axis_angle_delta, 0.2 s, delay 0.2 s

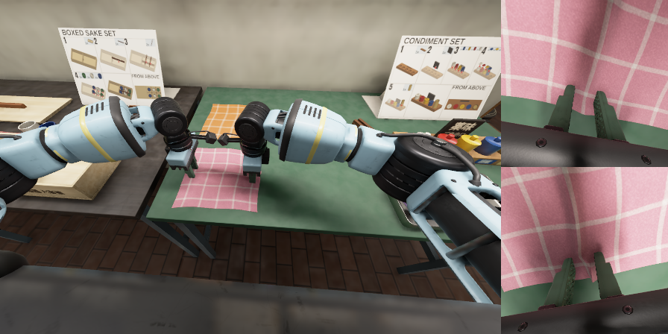R 516 19 13, 0 0 -100, 100 0 0, 26. L 522 219 14, 0 1 -100, -100 0 0, 26. Base. Head 4 52. Camera 204 5 458, 61 4 -79, 7 -100 0

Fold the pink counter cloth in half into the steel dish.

right position: 0.1 0.0 -0.2; gripper: 2.2
left position: 0.0 0.0 -0.2; rotation: -0.07 1.00 0.00 0.5; gripper: 2.2
base: 0.0 0.0 0.0
